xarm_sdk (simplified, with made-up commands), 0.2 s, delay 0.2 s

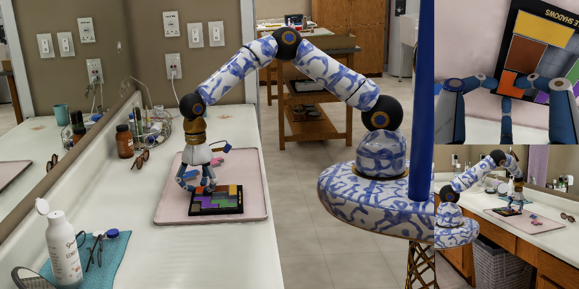R 515 269 18, 0 -1 -100, -19 98 -1, 34, tips 0 -25 133, 22 13 133, -22 12 132. Base. Camera -143 1350 591, 45 -83 -33, -89 -46 -7
arm.set_servo_cartesian([515.0, 268.9, 18.4, -179.5, -0.1, -169.0])
arm.set_gripper_position(204)
arm.move_thumb(0.0, -25.1, 132.8)
arm.move_index(21.8, 12.6, 133.1)
arm.move_middle(-21.6, 12.2, 132.2)
base.move(0.0, 0.0, 0.0)

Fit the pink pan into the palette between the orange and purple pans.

arm.set_servo_cartesian([518.4, 260.8, 35.9, -180.8, 3.7, -171.1])
arm.set_gripper_position(244)
arm.move_thumb(0.0, -28.1, 132.7)
arm.move_index(24.8, 14.5, 133.1)
arm.move_middle(-24.6, 14.2, 133.2)
